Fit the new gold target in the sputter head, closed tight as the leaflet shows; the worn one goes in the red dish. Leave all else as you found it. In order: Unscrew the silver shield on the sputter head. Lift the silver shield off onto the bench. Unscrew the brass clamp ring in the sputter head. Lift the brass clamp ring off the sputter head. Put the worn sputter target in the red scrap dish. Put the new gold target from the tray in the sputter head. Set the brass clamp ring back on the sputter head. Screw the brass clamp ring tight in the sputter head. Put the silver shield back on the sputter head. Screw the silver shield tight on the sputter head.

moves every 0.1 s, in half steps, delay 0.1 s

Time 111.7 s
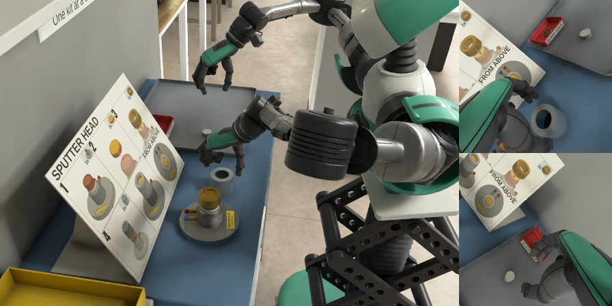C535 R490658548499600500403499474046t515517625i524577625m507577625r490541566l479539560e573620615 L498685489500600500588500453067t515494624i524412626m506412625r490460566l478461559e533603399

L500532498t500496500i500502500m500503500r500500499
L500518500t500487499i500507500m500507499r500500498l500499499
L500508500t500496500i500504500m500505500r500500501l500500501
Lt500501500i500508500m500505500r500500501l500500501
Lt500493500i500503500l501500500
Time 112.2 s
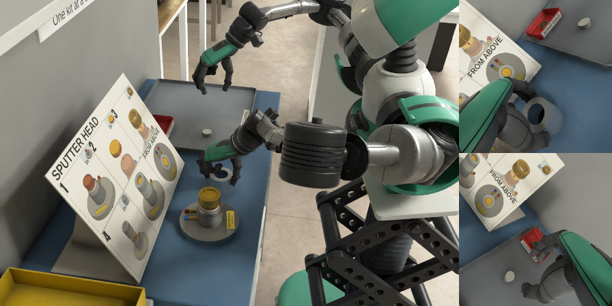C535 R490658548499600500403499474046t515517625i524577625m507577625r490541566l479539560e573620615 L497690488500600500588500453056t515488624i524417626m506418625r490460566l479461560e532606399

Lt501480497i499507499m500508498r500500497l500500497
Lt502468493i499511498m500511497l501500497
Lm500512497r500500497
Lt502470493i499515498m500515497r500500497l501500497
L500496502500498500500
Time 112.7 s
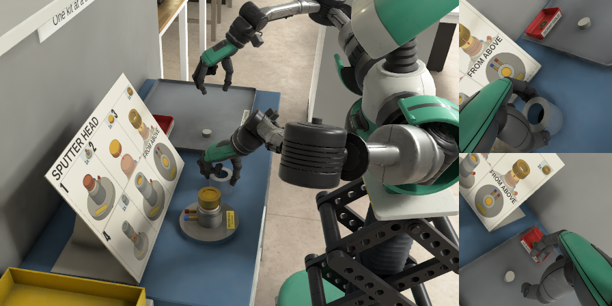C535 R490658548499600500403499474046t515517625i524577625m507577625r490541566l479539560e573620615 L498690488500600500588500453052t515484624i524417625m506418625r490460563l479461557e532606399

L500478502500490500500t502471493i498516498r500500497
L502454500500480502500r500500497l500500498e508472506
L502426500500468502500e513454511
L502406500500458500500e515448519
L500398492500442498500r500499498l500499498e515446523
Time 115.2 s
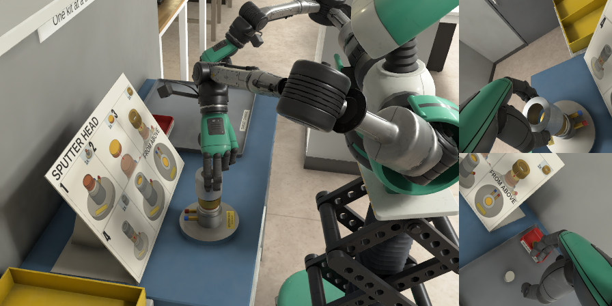C535 R490658548499600500403499474046t515517625i524577625m507577625r490541566l479539560e573620615 L491664456500600499483500599052t516485624i524417625m506418625r490457556l478458551e532590416

L503508503502500498500
L501510504
L500510502
L500510500
L500510500
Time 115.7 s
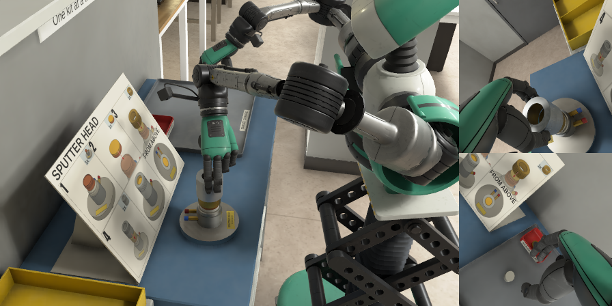C535 R490658548499600500403499474046t515517625i524577625m507577625r490541566l479539560e573620615 L491666457501600500483500599052t516485624i524417625m506418625r490457556l478458551e531592416

L500510500
L500510500
L502510500
L502510500
L500510500
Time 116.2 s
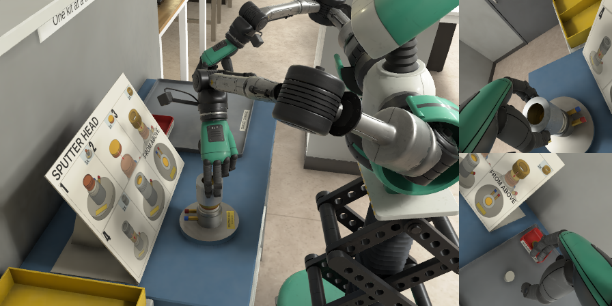C535 R490658548499600500403499474046t515517625i524577625m507577625r490541566l479539560e573620615 L491669457501600500483500599052t516485624i524417625m506418625r490457556l478458551e531593416

L500510500
L500510500
L500510500
L500510500
L500510500
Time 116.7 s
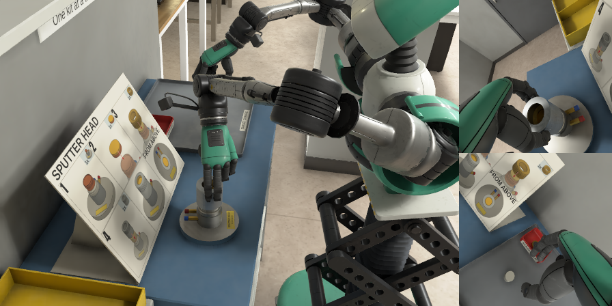C535 R490658548499600500403499474046t515517625i524577625m507577625r490541566l479539560e573620615 L491672457501600500483500599052t516485624i524417625m506418625r490457556l478458551e530594417

L502510500
L502510500
L500510500
L500508500
L500508500
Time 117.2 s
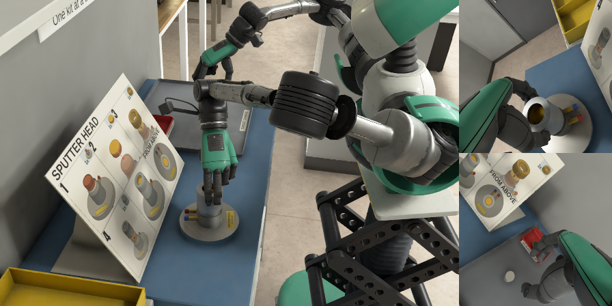C535 R490658548499600500403499474046t515517625i524577625m507577625r490541566l479539560e573620615 L491675457501600500483500599052t516485624i524417625m506418625r490457556l478458551e529595417

L500506500
L500506500
Lt501471493m500516496
hold
hold
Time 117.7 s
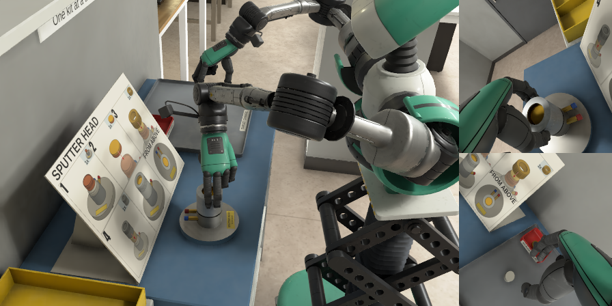C535 R490658548499600500403499474046t515517625i524577625m507577625r490541566l479539560e573619615 L491676457501600500483500599052t516485624i524418625m506419625r490457556l478458551e529596417

L502500500500528500500
L502500500500556500500e514482482
L502500498500582502500
L502500498500596502500e531476454
L502500498498604502500
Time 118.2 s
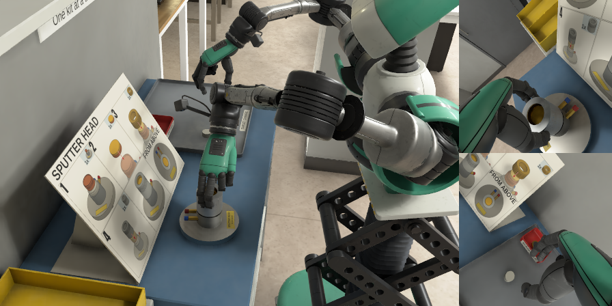C535 R490658548499600500403499474046t515517625i524577625m507577625r490541566l479539560e573619615 L491676456501600500535500594052t515485624i524418625m506419625r490457556l478458551e533592411

L502500498498606502500
L500500498498606500500e542516406
L499500496500606500500e547548391
L499500496500606502500e556568385
L499500496500606502500e564578393
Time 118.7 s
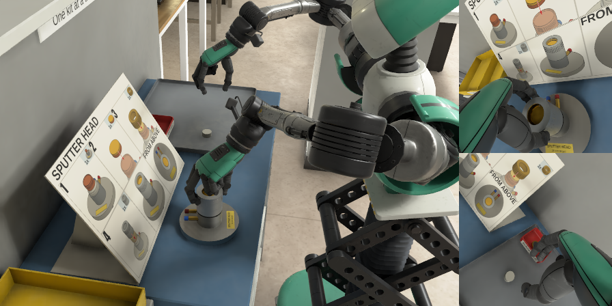C535 R490658548499600500403499474046t515517625i524577625m507577625r490541566l479539560e573619615 L492677456500600499599500516052t515485624i524418625m506419625r490457556l478458551e545599387

L497500497498606502500e566576411
L497500497498604502500
L497500497500596502500
L498500498502588500500
L496500499502582500500
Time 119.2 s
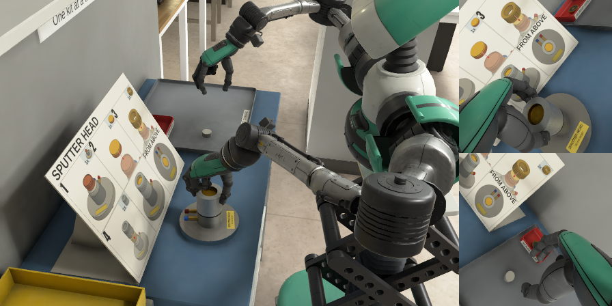C535 R490658548499600500403499474046t515517625i524577625m507577625r490541566l479539560e573620615 L491677456499600499581501441052t515485624i524418625m507419625r490457556l478458551e558612372

L496500499502582500500
L496500499500582502500
L496500501500586500500
L496500501502592500500
L496500501502600498500
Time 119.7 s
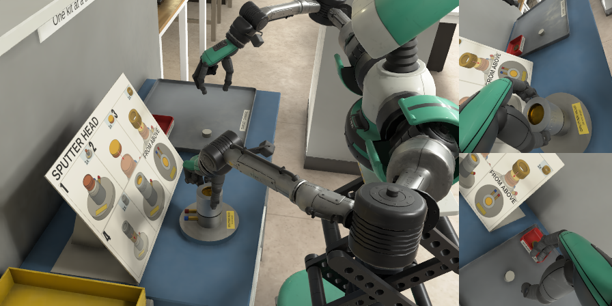C535 R490658548499600500403499474046t515517625i524577625m507577625r490541566l479539560e573619615 L490677456497600500518501402052t516485624i524418625m507419625r490457556l478458551e553617374

L497500503502604498500
L497500503500606498500e428508561
L498500502500608498500
L498500502500608498500e430502579
L499500504500608498500
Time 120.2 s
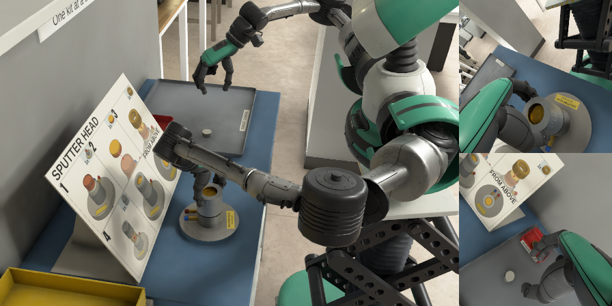C535 R490658548499600500403499474046t515517625i524577625m507577625r490541566l479539560e573619615 L490677456498600502431500427052t516485624i524417625m507418625r490457556l478458551e536620389

L499500504498608498500e444496587
L500500502498608498500t501472494i498515499m500515497
L500500502498592498500t500487498i499507500m500507499
L500500502498568498500t501500500i501500500m500501500e480494546
L500500502498540500500t501501500i500499500m500499500
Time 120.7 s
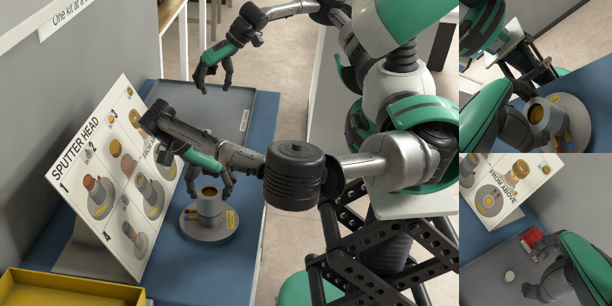C535 R490658548499600500403499474046t515517625i524577625m507577625r490541566l479539560e573619615 L490677457500600502400500502053t516485624i524416625m506417625r490457556l478458551e526619405

Lt500502500i500499500m500499500
Lt500502500i500498500m500498500
Lt500503500i500497500m500497500
Lt499507500i500495500m500495500r500501502l500501501
Lt499505500i500497500r500502506l501502505
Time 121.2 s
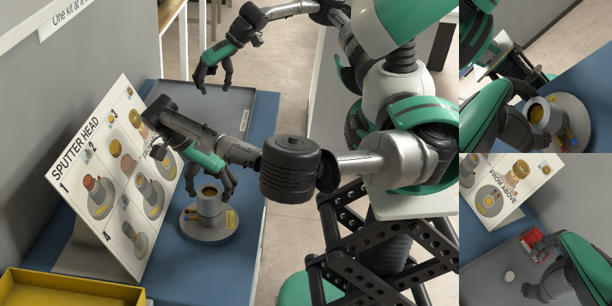C535 R490658548499600500403499474046t515517625i524577625m507577625r490541566l479539560e573620615 L490677457500600502400500509062t516490624i524412625m506413625r490457556l478458551e525619407

Li500501500m500499500r500501505l500502504
L500500502500502500500i500503500m500502500r500501503l501501506
Lr500502503
Lr500502503l501501504
Lr500501503l500500502
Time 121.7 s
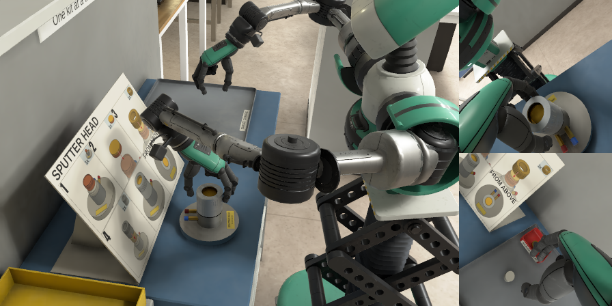C535 R490658548499600500403499474046t515517625i524577625m507577625r490541566l479539560e573620615 L490677457500600502400500510065t515493624i524413625m506413625r490461564l479461559e525619407

Ll500500501
L502498500500494500500r500499501
L500498500500474500500r500499501
L500500498500450500500r500499501
L499500496502422500500e522502452
L501500496502402500500
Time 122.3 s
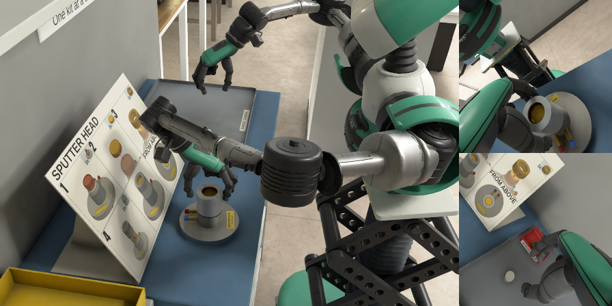C535 R490658548499600500403499474046t515517625i524577625m507577625r490541566l479539560e573620615 L490677457500600501401500485065t515493624i524413625m506413625r490460566l479461560e527620401

L502498498500392500500e548498422
L503498497502390498500
L503498497502388498500e564498420
L504498499502388500500
L504498499500388500500e575488432
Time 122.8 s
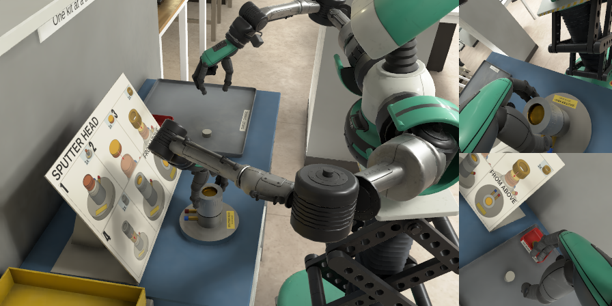C535 R490658548499600500403499474046t515517625i524577625m507577625r490541566l479539560e573619615 L490677456500600500456500410065t515493624i524413625m506413625r490460566l479461560e542619382

L504498499502392500500
L502498502502398500500
Re500502500 L500500502502404500500e551480470
L500498502502410502500
L502498502500416502500
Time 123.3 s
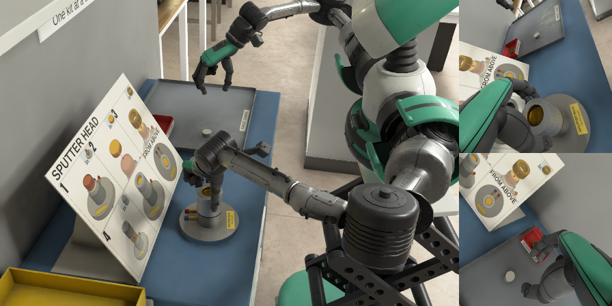C535 R490658548499600500403499474046t515517625i524577625m507577625r490541566l479539560e573620615 L491677456501600500544500410065t515493624i524413625m506413625r490460566l479461560e556615372

L502500502500416500500e507498496
L502500500500414500500
L500498498500410500500
L498498500500402500500
L498500502500394500500
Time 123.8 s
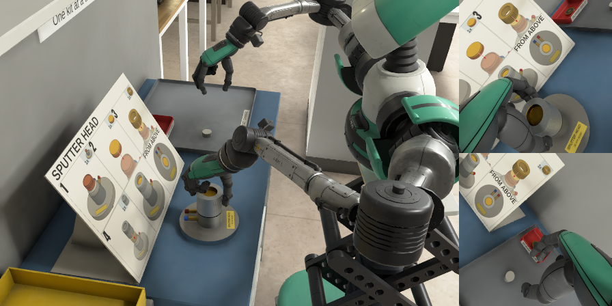C535 R490658548499600500403499474046t515517625i524577625m507577625r490541566l479539560e573619615 L491677456501600501597500475065t515493624i524413625m506413625r490460566l479461560e554613374

L500500502498390500500
L500498500498390500500e422466583
L500498500498390498500
L502498500498388498500t500499500i500501500
L502500502498404498500t500494500i500507500m500506500e445500576
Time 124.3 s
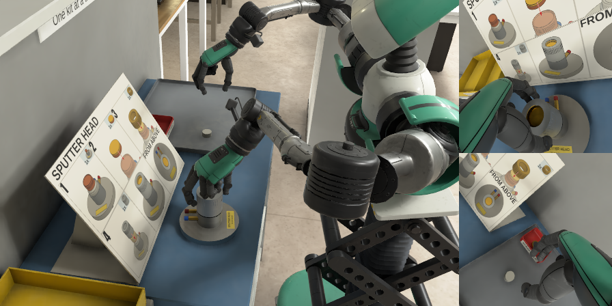C535 R490658548499600500403499474046t515517625i524577625m507577625r490541566l479539560e573619615 L491677456499600502574499567064t515493624i524414625m506413625r490460566l479461560e535607393

L502500502498430498500t500489500i500511500m500511500
L502500500498458498500t500492500i499504500m500504500l500500499
L502500500500482498500t501483498i499506499m500506498r500500497l500500497
Lt502472495i498511499m500511497
Lt502472494i499513498m500512497r500500497l501499497
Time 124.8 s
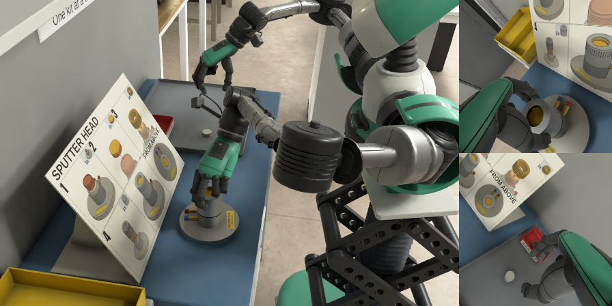C535 R490658548499600500403499474046t515517625i524577625m507577625r490541566l479539560e573619615 L491677456499600501547500588053t515487624i524419625m506419625r490460563l478461557e530608401

Lt502470494i498516498m500515497r500500497l501499498
L502500498500516500500l501499498
L502500498500544500500i498516498r500500497l500500498e521488473
L500500500500574500500r500500497l500500498
L500500500498594500500
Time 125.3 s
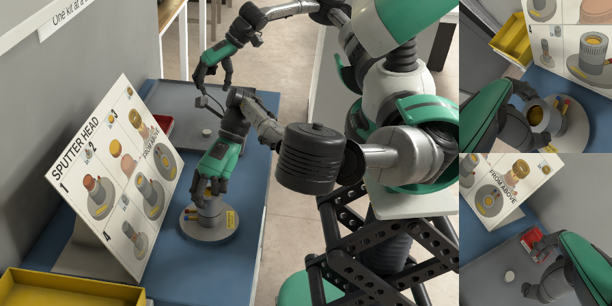C535 R490658548500600500403499474046t515517625i524577625m507577625r490541566l479539560e573620615 L491677456500600501564500577052t516487625i524420625m506420625r491460560l479460554e534607395

L500500498498606502500t501470493r500499498l500499498e562514418
L500500498500610502500
L500500500500610500500e578528417
L500500500500610502500r499499499l500499499
L500500500500604502500e562528449
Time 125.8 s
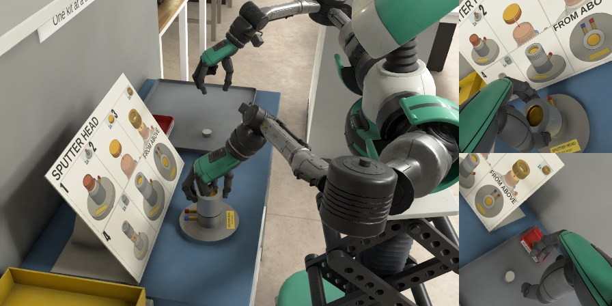C535 R490658548499600500403499474046t515517625i524577625m507577625r490541566l479539560e573620615 L491677457501600500600499494052t516487624i524420625m506420625r491459557l479459552e551612376

L498500500500596502500
L498500500500590502500r500499499
L498500500502586502500
L498500500502584500500
L498500500502586500500
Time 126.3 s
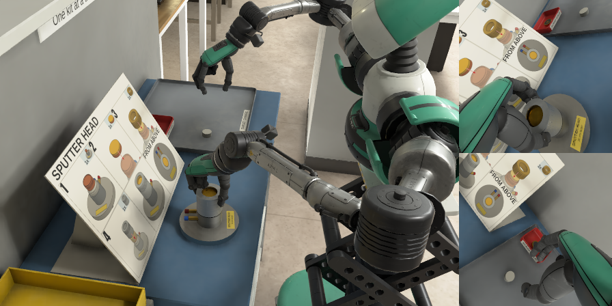C535 R490658548499600500403499474046t515517625i524577625m507577625r490541566l479539560e573620615 L491677457500600500563500422052t515487624i524420625m506420625r490458556l478458551e557617371

L498500502500592500500
L498500502500598500500
L498500502502602500500e440512542
L498500502502608500500
L498498502500610500500
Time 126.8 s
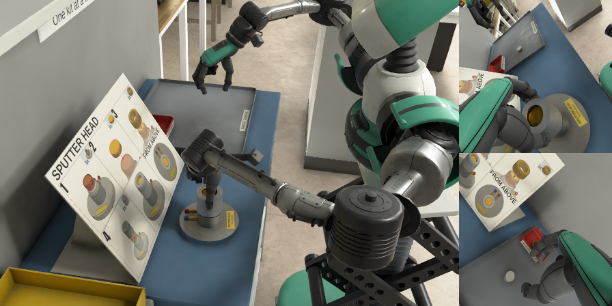C535 R490658548499600500403499474046t515517625i524577625m507577625r490541566l479539560e573619615 L491677456499600500484500401052t516487624i524420625m506420625r490458556l478458551e544621379

L499498504500610500500e427504576
L499500504500610498500
L499500504498610500500e441496583
L501500504498610500500
L501498504498604500500t499480497i499510499m500509498e461492572
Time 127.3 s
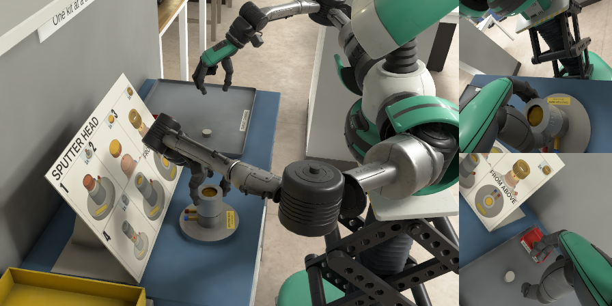C535 R490658548499600500403499474046t515517625i524577625m507577625r490541566l479539560e573620615 L491677456499600501409499458052t517487624i524420625m506420625r490458556l478458551e529621398

L500500502498580498500t500495500i500502500m500502500
L500500502498554500500t500501500i500499500m500499500
L500498502498526500500t500501500i500499500m500499500
L500500502498510500500t499502500i500498500m500498500
Lt499502500i500498500m500498500
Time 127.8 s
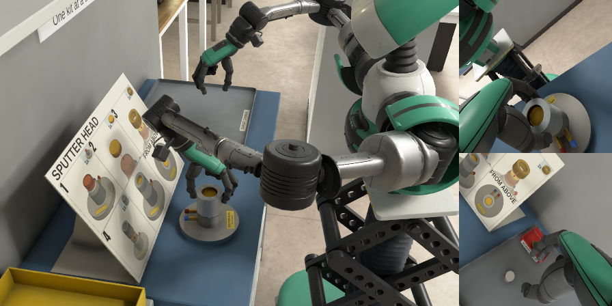C535 R490658548499600500403499474046t515517625i524577625m507577625r490541566l479539560e573620615 L491677457500600501400499509056t517489625i525418625m506418625r490458556l478458551e525621406

Lt499506500i499494500m500494500r500501502l500501501
Lt499504500i499495500m500496500r500503503l501502505
Lt499502500i499498500m500498500r500501506l500501503
L500498500500490500500r500501504l501503503
L500498500500468500500t499499500l501502503
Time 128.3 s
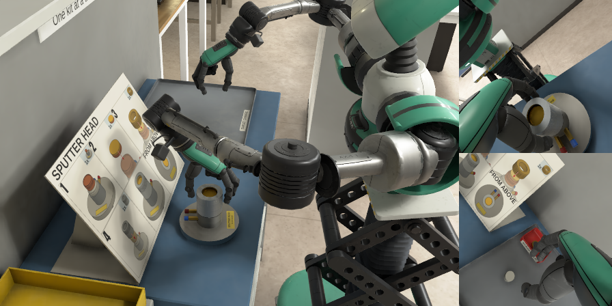C535 R490658548499600500403499474046t515517625i524577625m507577625r490541566l479539560e573620615 L491677457499600500400499507065t516494625i524413626m506413625r490460561l478460555e525621406

L500500500500440500500r500500502e515500468
L500500500502414500500r500500502
L500498498502398500500r500500502l500500502e538500432
L502498498502390498500r500500502
L500498500502388500500r500500502
